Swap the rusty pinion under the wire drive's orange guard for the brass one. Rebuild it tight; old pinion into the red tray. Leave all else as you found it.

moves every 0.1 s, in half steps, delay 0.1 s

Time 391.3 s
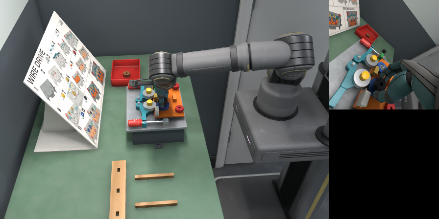C542 R503665445500600500510500600032t512517604i520562605m506562606e580606416

hold
hold
Rt500503500i500497500m500497500
Rt500505500i500495500m500494500
hold
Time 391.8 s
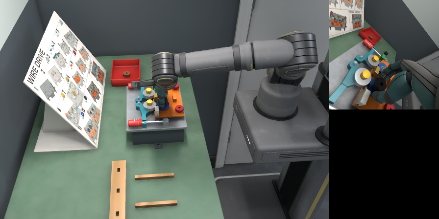C542 R503665445500600500507500600031t512517604i520561605m506561606e581606416

Rt500504500i500495500m500494500
Rt500504500i500495500m500499499
Rt501500500i499499500m500498499
Rt501511497i499495498m499493497
R500500500500504500500t502522492i498490496m499487495
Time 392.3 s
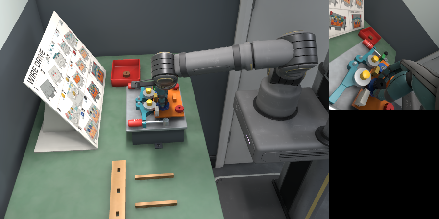C542 R503665445500600500507500600023t513521604i520557605m506557605e581606416

R500500500500522500500
R499498502500546500500t502521493i498489497e461520499
R499498502500566500500t503522493i498488497m500487495
R499498502500576500500t504524491i498487496m500486494
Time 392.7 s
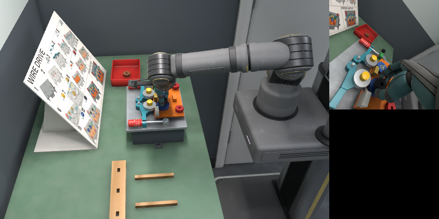C542 R502665445500600500525500597021t510523604i520556605m505557605e576608416

R502500501500580500500t506528489i498486496m499484494
R502500501501580498500t508529488i497486495m499483493
R502498501499580498500
R502498501499576498500t511529488i497486495
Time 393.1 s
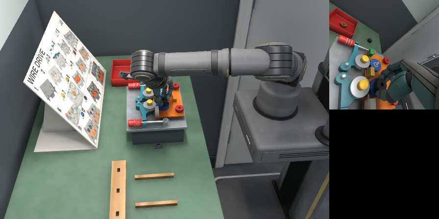C542 R503665445500600501563499578020t506524603i520555605m506557605e566614417

R500498500498556499500
R499498502500534500500
Rt515528488i497485495
hold
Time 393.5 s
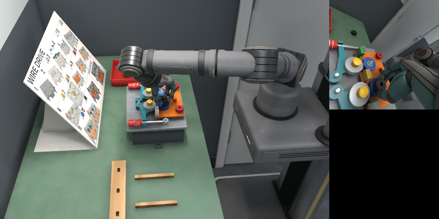C542 R503665445500600500579499561018t505524603i521555605m506556605e561617419

hold
Rt517528488
hold
Rt518529487i496485494
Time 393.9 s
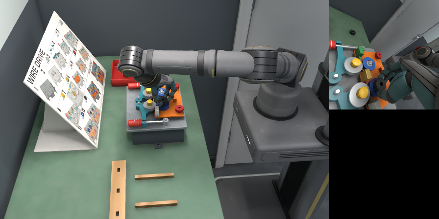C542 R503665445500600501580499561018t506524603i522555605m506556605e561617419

Rt510515496i497492498m499491497
Rt499500500i500499500m500500501
Rt499499500i500501500m500501500
Rt500499500i500502500m500502500
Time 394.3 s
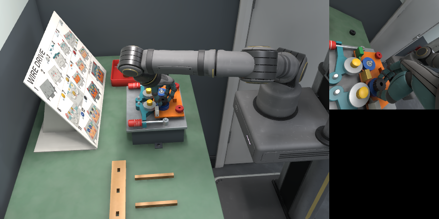C542 R503665445500600501580499560021t504522603i522556605m507557606e561617420

Rt501499500i500502500m500502499
Rt501498500i500503500m500502500
R499498502t504491500i499509500m500508499
R499492502t507490501i499508500m499506500
R499484502500496500500t507493501i498505500
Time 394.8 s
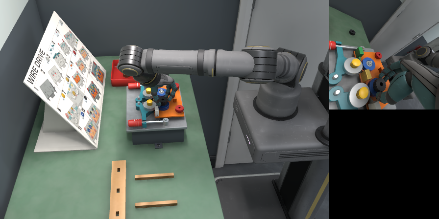C542 R503665445500600500580500560035t507516604i522564605m506564605e561617420

R500472500500490500500t505497501m499501500
R499462502500470500500e522474502
R501454504498440499500t501501500e547458496
R506460516500412500500e575444492
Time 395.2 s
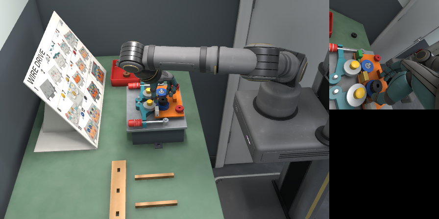C542 R503660445500600500572500570039t512513604i520565605m505565605e564613420

R511474534500398500500
R521492560502384501500
R530510587502370501500
R538524610502356501500
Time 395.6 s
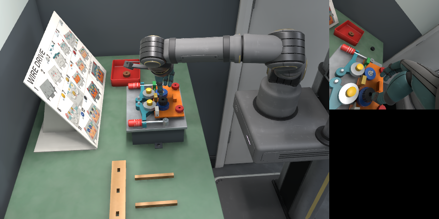C542 R505657452499600500522500598038t512514604i520565605m505565605e580602420

R545536623502346499500
R543544620503350497500
R536548608501360496500
R528546595501374498500
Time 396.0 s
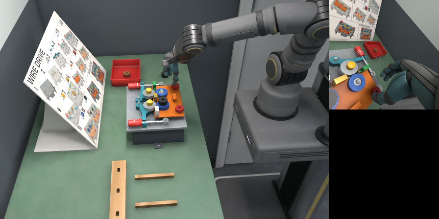C542 R511661470499600500446500584038t512514604i520565605m505565605e600588436

R519540582501390498500
R511534574502404501500
R504528568502416501500
R500526566502422501500
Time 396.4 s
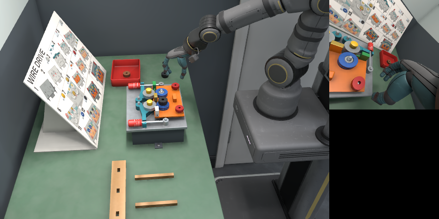C542 R513666482500600499409500542038t512514604i520565605m505565605e605583454

R498524566502424501500
R494524567502422501500
R488522567504422501500
R482518566503420503500
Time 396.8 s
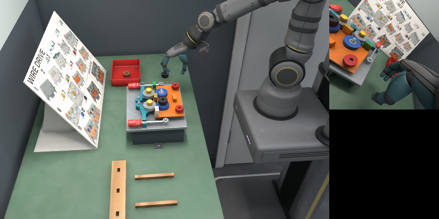C542 R513670491502600499400502503038t512514604i520565605m505565605e599582466

R475518574503408505500
R468522591501386504500
R463528604501368504500
R465532604499364504500
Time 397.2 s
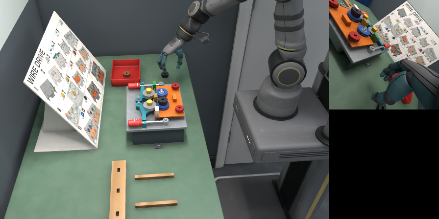C542 R509673504501600501413501450038t512514604i520565605m505565605e577586472

R471536589497380503500
R482542566498410501500
R490540543498442501500
R494532521
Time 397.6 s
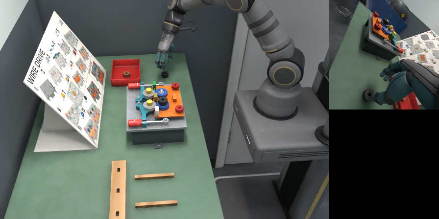C542 R505679516500600500452500412038t512514604i520565605m505565605e559600485

R497520510500486500500
hold
hold
hold
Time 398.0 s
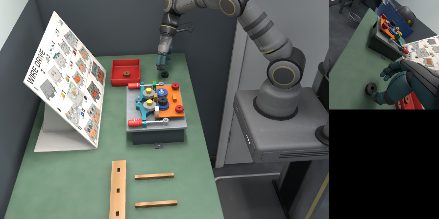C542 R504681517500600500458500409038t512514604i520565605m505565605e557602487

hold
R499514498
R499528498
R499540498
R500542500
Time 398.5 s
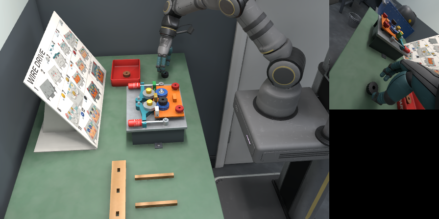C542 R504685517500600500457500410038t512514604i520565605m505565605e556603487

R500538500
R500530500
hold
R500510500
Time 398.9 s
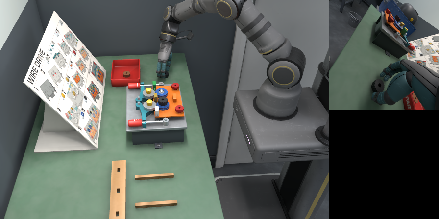C542 R504690517500600500457500409038t512514604i520565605m505565605e555605488

hold
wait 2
Rt500503500i500497500m500497500
Rt500505500i500495500m500495500
Ri500495500m500495500
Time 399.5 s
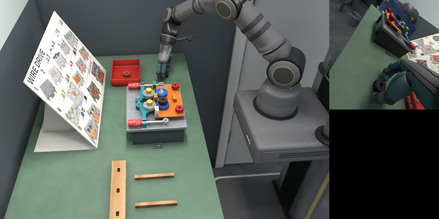C542 R504690517500600500457500410036t512515604i520564605m505563605e554606488

Rt500504500i500495500m500495500
Rt500504500i500495500m500495500
Rt500504500i500495500m500495500
Rt500504500i500495500m500495500
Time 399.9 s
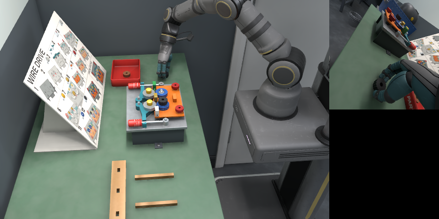C542 R504690517500600500457500410026t512519604i520558605m505558605e554606488

Rt500501500i500499500m500499500
R500496500t501508498i499497499m500497498
R500488500t501515496i499494498m500494497
R500468494500496500500t502519495i499492498m500492497
R498448485500488500500t501517495
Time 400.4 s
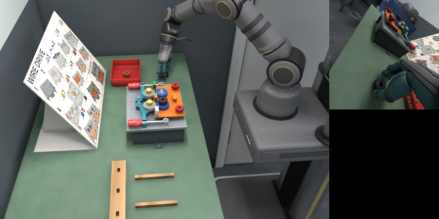C542 R504689517500600500457500410022t513521604i520556605m506556605e555605488

R496438462500468500500t501515496
R496436432500446500500t501511497i499493498m499493498e503480466
R494434396500416500500e496482453
R493432367500394500500t501512497i499492498e493484442
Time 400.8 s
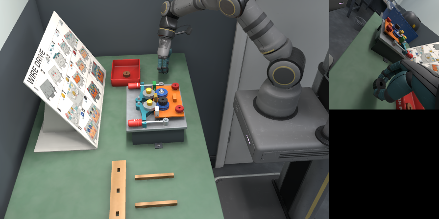C542 R504680510500600500474500403022t513521604i520556605m505556605e556601483

R493428346498376499500t501515496m500493497
R492426334499366498500t501517496i499491498m500492497
R493424332499364498500t502518495
R492426336501366498500
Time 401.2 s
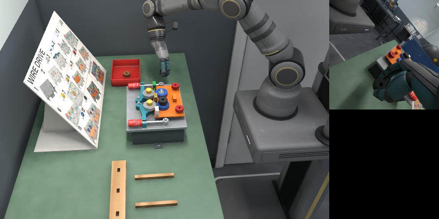C542 R503670487500600500538500407022t513521604i521556605m505555605e555600473

R493434355500382500500i498491497
R494448380500402500500
R497472414498430499500
R499496444499454498500
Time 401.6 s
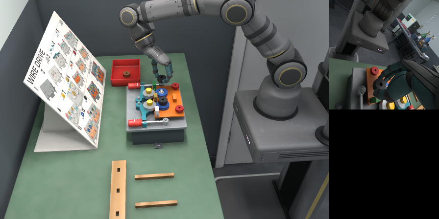C542 R501660465500600500585500447021t513521604i520556605m505555605e553600464

R500512469501474498500
R500516485t501512497i499494498m500495498
hold
hold
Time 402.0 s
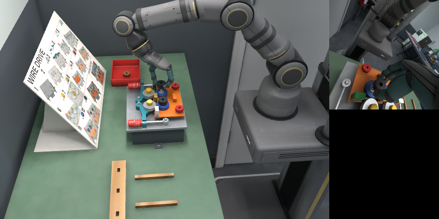C542 R501661460500600500592500460022t513521604i520556605m505555605e552601462

hold
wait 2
R500502500
R500506500
R500510500
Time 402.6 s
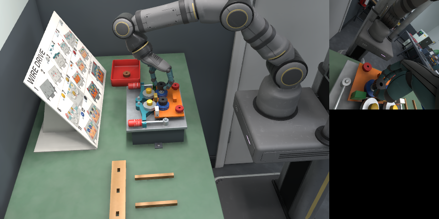C542 R501662460501600500592500460022t513521604i520556605m506556605e552601462

R500512500
R500512500
R500510500
R499508502
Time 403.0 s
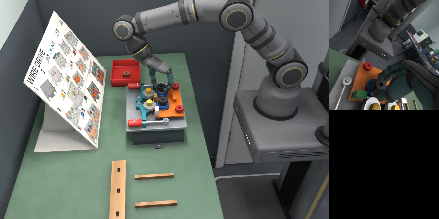C542 R501663460500600500592500460022t513521604i520556605m506556605e552601462

hold
hold
R500502500499546502500t501513497i499493499m500494498
R500502500499592502500t501516495i499491498m499492497e528474512
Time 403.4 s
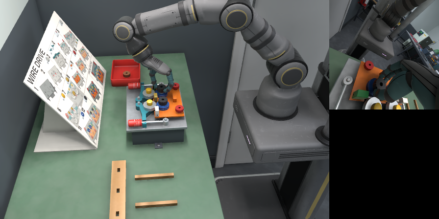C542 R501664460500600500592500460022t513521604i520556605m506556605e552601463

R499500502500632500500t501519495i499490498m499491497
R498500501498650499500t502521494i498489497m499490497
R498500501498656499500t502521493i498490497
R498500501498658499500
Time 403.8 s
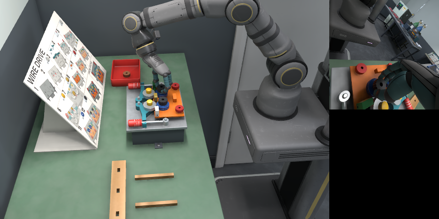C542 R501664460500600501549501413021t512521604i520555605m505555605e561594465

R498500501498658499500
R498500501498658499500
R499502502498658499500
R499502502499656502500
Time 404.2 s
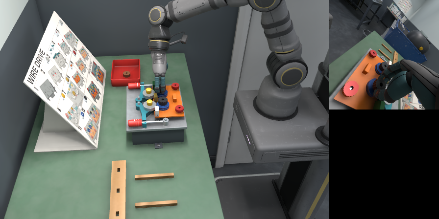C542 R501664460500600500467501406021t512521604i520555605m505554605e578586465

R499502502499642502500
R501502502499626502500
R501502502500612500500
R499502502499600502500
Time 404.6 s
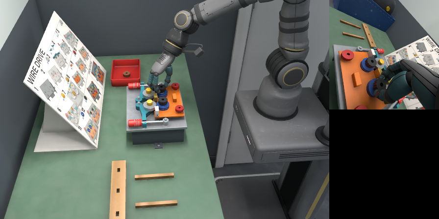C542 R501664460501600500411501454021t511522604i520556605m505555605e593582465

R499500502501590502500
R498500499501584502500
R498502499502582501500
R498502499502588501500t504519494i499488496m500489495
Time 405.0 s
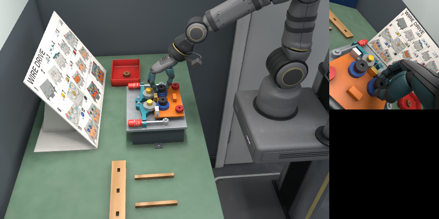C542 R502664460501600499400501501021t511522604i520556605m505556606e598582463

R498502501502594501500
R498500501504604501500
R498500501504622501500
R498500501504638501500
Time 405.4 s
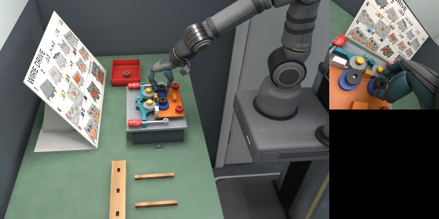C542 R502664460501600499413502549021t512522604i521556605m505556605e593582462

R498500501504650501500
R498500501504654501500
R498500501504656499500
R498500499504658499500
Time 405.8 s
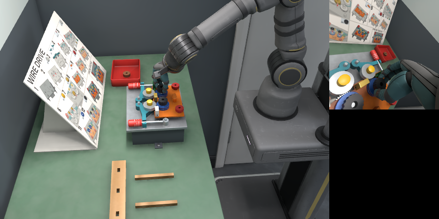C542 R502664460500600498473502596021t512522604i521556605m505556605e576586461

R500500500503658497500
R500500500503658497500
R500500500501658496500
R498500499501646496500
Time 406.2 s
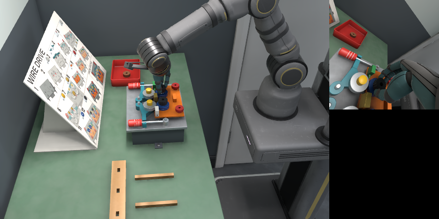C542 R502664460499600499554501584021t512522604i521556605m505555605e560595460

R498500501501606496500
Rm500491497
hold
R499500502501510498500
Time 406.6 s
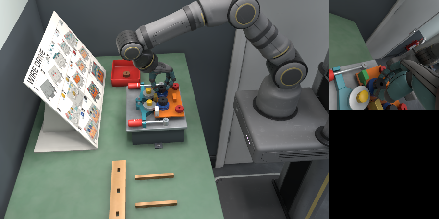C542 R502664460500600500590500544021t512522604i521556605m506555605e554600461

Rt503514496i498492498m499493498
hold
hold
Rt502510498i499494499m500495499
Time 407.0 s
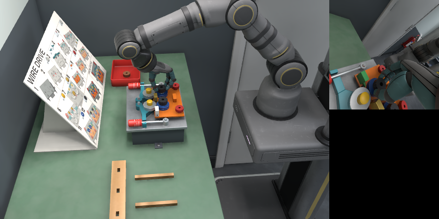C542 R502664460500600500591500542022t513521604i520556605m505555605e553600461

R499500502500492500500t500503500i500498500m500499500
R498494501500450500500t499500500i501500500m500501500
R498488501500402500500t500499500i500501500m500502500
R498486501500364500500t500499500i500502500m500502500
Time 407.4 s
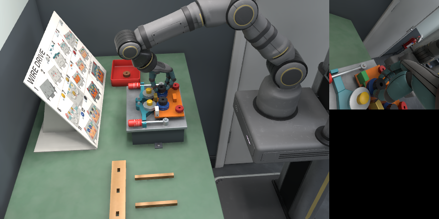C542 R501664460500600500585500552024t513520604i521557605m505557606e555598460

R500488500500344500500t500498500i500503500m501502500
R500492500500336500500t500496499i500504499m501504499
R500496500502334501500
R500498500502334501500t500497500i500502500
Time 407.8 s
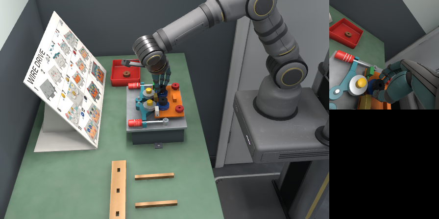C542 R501663460500600499521501598030t513517604i521560605m506560605e570589460

R502498501502334501500t500499500
R502500501502332501500t500500501
R502500501502336501500i499500500
R502498501502356501500
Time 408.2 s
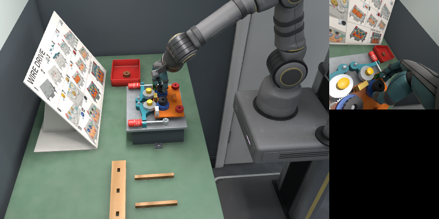C542 R501663460501600499437501578033t512516604i521562605m506562605e590583462

R500496500499378502500
R499496502499396504500i500501500
R497496503499406504500
R496496505499412504500
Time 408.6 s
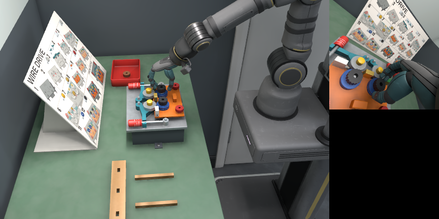C542 R502663459502600500402502522033t512516605i520562605m506562605e598582463

R495496505499414502500
R495498505499414502500
R495498503499406502500
R496498501499388504500
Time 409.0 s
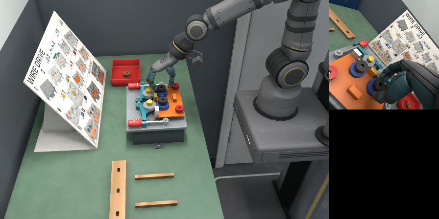C542 R502663460502600500403502477033t512516605i520562605m506562605e596582466

R494496498497370503500
R494496498496352505500
R494496498497342503500
R496498499495336503500
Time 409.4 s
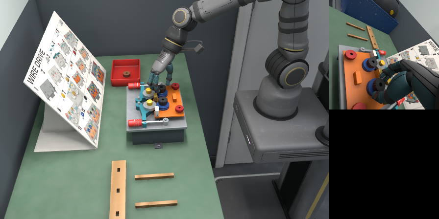C542 R502663460501600501439502421033t512516605i520562605m506562605e581584464

R498500501496334499500
R501500502497332497500
R501502502499332498500e389568488
R501502502499332498500
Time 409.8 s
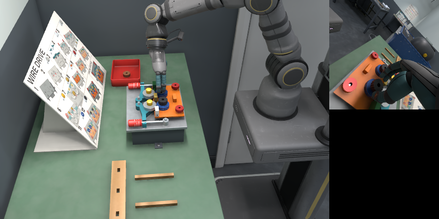C542 R501662460499600501522501403033t512516605i520562605m506562605e562593463

R502502501499344498500
R500508500499388498500
R500512500501434498500
R499510502501472498500
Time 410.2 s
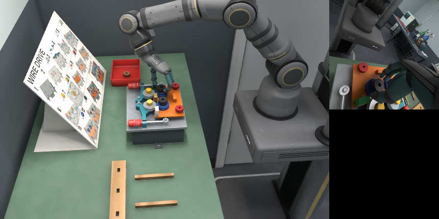C542 R501663460500600499583500445033t512516605i520562605m506562605e553600461

hold
hold
hold
Rt500501500
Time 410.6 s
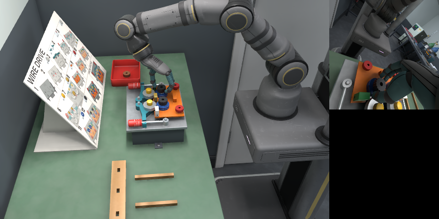C542 R501664460500600500587500451033t512516605i520562605m506562605e552601460

Rt500505500i500496500m499496500
hold
Rt500505500i500496500m500496500
Rt500505500i500496500m500496500
Rt501500500i500496500m500496500
R500500500500508500500t500501500i499500500m500501500
